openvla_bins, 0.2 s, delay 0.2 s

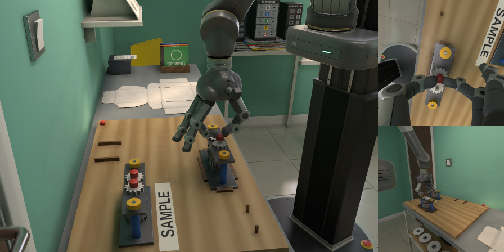R 78 24 932, 2 93 37, -95 13 -27, 11, tips 0 -20 158, 30 96 176, 0 14 160, -30 104 173. Base. Camera 555, 0 -90 -43

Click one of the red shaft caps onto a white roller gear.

128 129 129 128 128 128 0 128 128 128 128 128 128 128 128 128 128 128 128 128 128 128
